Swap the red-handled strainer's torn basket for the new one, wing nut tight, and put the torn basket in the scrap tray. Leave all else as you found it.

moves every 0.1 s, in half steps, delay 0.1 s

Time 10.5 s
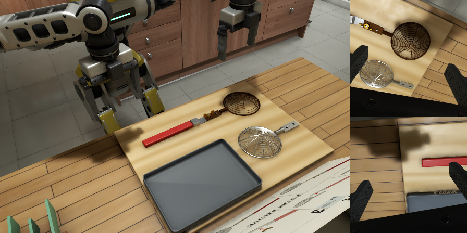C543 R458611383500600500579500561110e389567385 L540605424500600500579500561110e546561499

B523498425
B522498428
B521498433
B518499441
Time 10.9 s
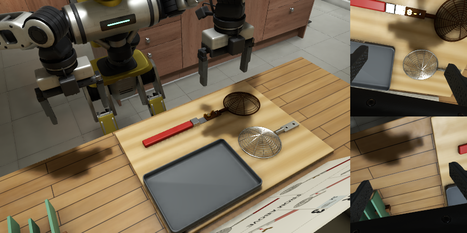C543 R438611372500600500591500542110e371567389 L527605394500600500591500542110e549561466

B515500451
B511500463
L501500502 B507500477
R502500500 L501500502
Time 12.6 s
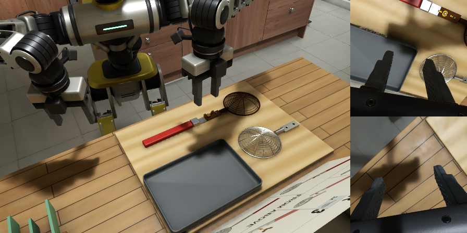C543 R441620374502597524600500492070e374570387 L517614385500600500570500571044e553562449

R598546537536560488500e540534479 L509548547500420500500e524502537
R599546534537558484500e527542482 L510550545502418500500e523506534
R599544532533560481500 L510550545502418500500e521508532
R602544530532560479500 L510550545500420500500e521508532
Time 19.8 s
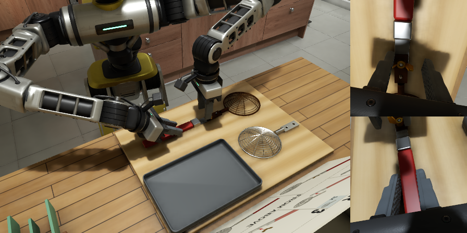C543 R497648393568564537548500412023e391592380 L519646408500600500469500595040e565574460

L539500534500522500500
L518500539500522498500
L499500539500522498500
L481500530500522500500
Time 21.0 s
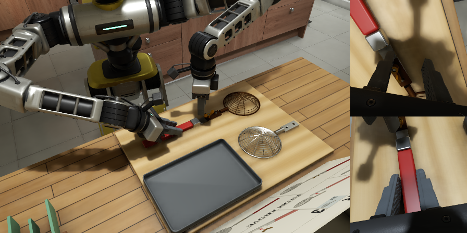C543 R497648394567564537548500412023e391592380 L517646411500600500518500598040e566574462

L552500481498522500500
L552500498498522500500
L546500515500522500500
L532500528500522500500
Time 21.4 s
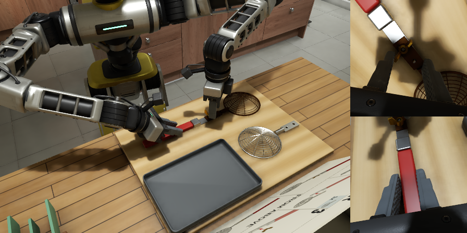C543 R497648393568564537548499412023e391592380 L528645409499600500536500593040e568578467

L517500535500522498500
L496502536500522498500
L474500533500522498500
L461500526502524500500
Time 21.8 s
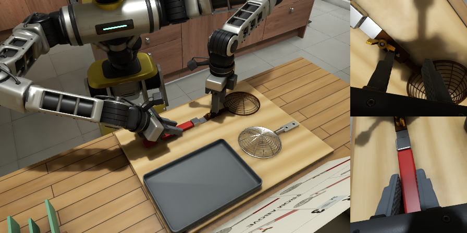C543 R497648394567564537549499413023e391592380 L528646415500600499549501587040e570580473

L456500512502524500500e492486480
L461500493500522500500e487482466
L473500473500522500500e485484459
L489500460500522502500
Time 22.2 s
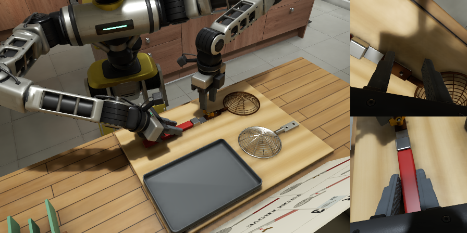C543 R497648394567564538549500413023e391592380 L520645416501600500563500578040e569578469

L505500452500522502500
L524500452500522500500
L537500457500524500500
L543500475500522500500
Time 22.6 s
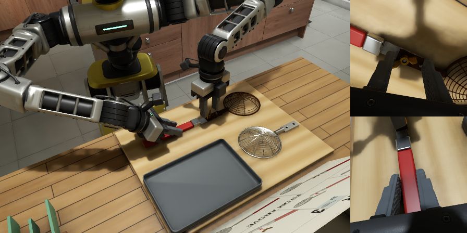C543 R497648393568564536548500412023e391592380 L523645407500600500575500566040e566577463

L536500496500520500500
L494500509498512500500
L454500514
L455500510500502500500
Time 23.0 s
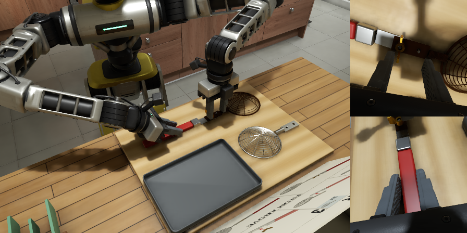C543 R497648393568564537548499412023e391592380 L523645406500600499583500556040e567578463

hold
hold
hold
L502502499500494500482
L502504499500490500460e497494497
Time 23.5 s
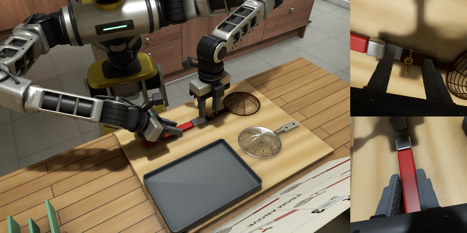C543 R497648393568564537548499412023e391592380 L521645407500600500583500556040e566577462

L502504499
hold
hold
L500502498500492500500
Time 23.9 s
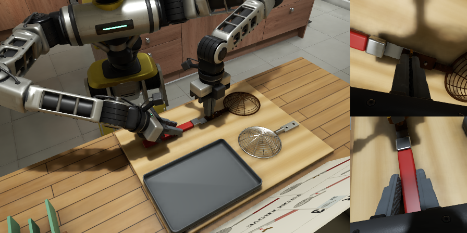C543 R497648393568564537548499412023e391592380 L521646407500600500580500559002e566577461

L500502498500450500500
L500500498500406500500
L502500499500386500500e496490499
L502500499500382500500
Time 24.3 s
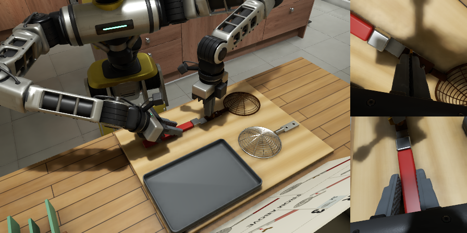C543 R497648393568564537548500412023e391592380 L521646407500600500546500589002e566576461

L502500500500380500500
L502500500500380500500e494486499
L502500500502380500500
L502500500502388500500
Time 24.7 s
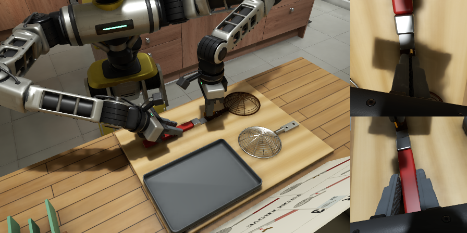C543 R497648393568564537548500412023e391592380 L521646406500600500472500596002e565574461

L502498500500428500500
L500494500
L500488502500496498500
L500484502
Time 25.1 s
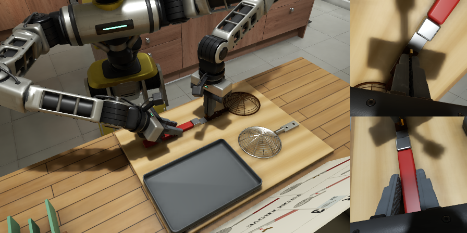C543 R497648394568564537548499412023e391592380 L521645406500600500426500568002e565573462

L500488500
hold
hold
hold
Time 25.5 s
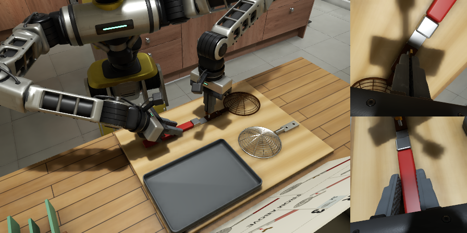C543 R497648394568564537548499412023e391592380 L521643406500600500426500568002e565572462

L514494475500516500500
L528490449500534500500
L533504438500542502500
L532522442500540500500e487510466
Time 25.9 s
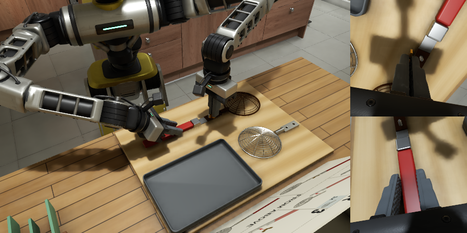C543 R497648394568564537548499412023e391592380 L525642400500600500438500579002e564572460

L521530462500524500500
L508528485
L500520500498502500500
L500512502500500500524
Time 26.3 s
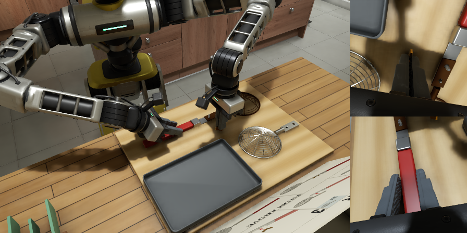C543 R497648394568564537548499412023e391592380 L529648393500600500451500587002e562575454

L500506500500500500500
hold
hold
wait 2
L501472513500500500504
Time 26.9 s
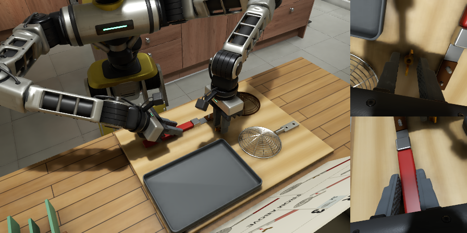C543 R497648394568564537548499412023e391592380 L529649393500600500451500587026e562576454

L505450530
L516460563500498500500
L523488587
L520518583
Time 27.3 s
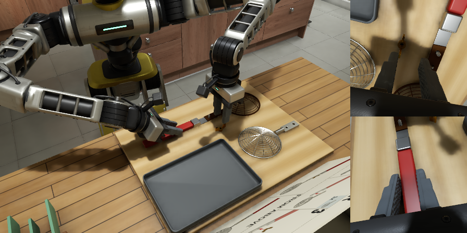C543 R497648394568564537548499412023e391592380 L530641400500600500450500587030e565574462

L513538559e519520552
L507540530
L502530511
L500522500
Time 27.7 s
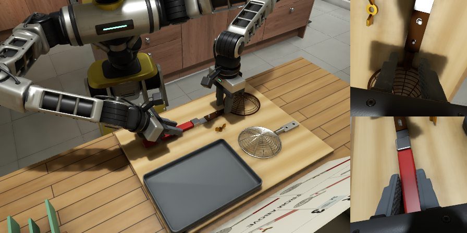C543 R497648394568564537548499412023e391592380 L533647413500600500450500587030e570578474

L500512498
Le502512499
L500502500
hold
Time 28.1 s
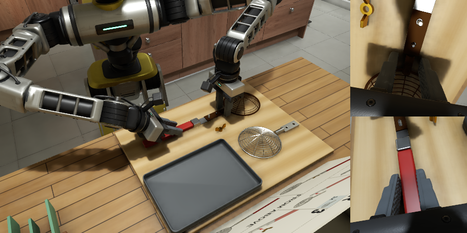C543 R497648394568564537548499412023e391592380 L533650413500600500450500587030e570580473

L500500500500500500470
hold
hold
hold
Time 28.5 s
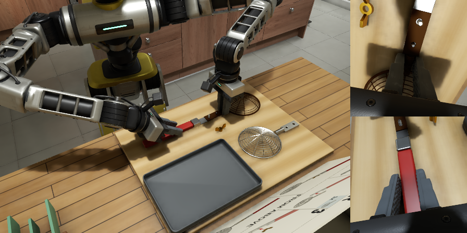C543 R497648394568564537548499412023e391592380 L533650413500600500450500587011e570581473

hold
hold
L500474500
L497450495
L490446473
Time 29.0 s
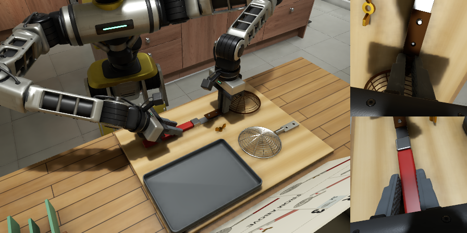C543 R497648394568564537548499412023e391592380 L533647413500600500450500587010e570580474

L479458448
L470474425e468464425
L463490413
L459498402
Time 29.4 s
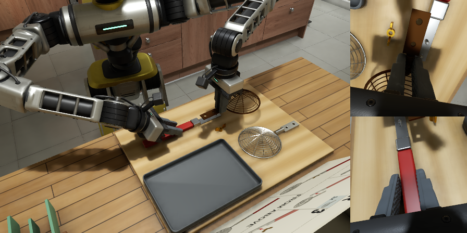C543 R497648394568564537548499412023e391592380 L528639401500600501450499587010e566574464

L458504398
L457506395
L457506395
L457506393
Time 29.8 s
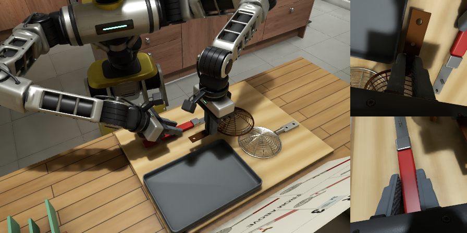C543 R497648394568564537548499412023e391592380 L519639380500600501450499587010e555573444

L457506393
L459506396
L462506401
L468506417
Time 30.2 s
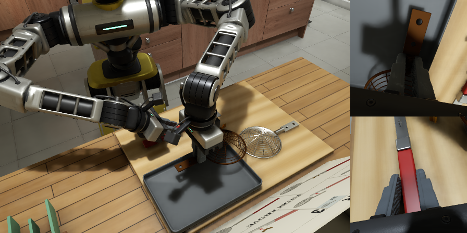C543 R497648394568564537548499412023e391592380 L510641357499600501450499587010e538577426

L476504437
L488502464
L497502487
hold
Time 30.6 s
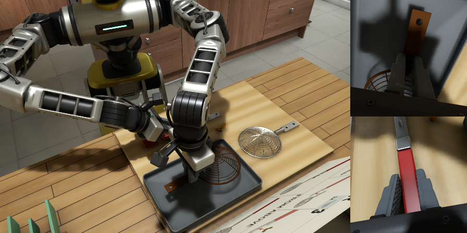C543 R497648394568564537548499412023e391592380 L505641346500600500450499587010e520584417

hold
hold
hold
L500518498
L502536499
